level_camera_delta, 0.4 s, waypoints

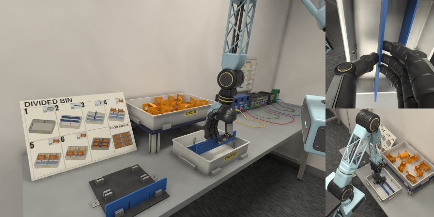R 261 354 745, -5 100 9, -63 -10 77, 0, tips 0 -12 175, 30 10 178, 0 9 177, -30 7 178. Camera 454, 1 28 96, 100 -4 0

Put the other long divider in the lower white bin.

R500510500500500500501t500524488i500486494m500487494r500485493
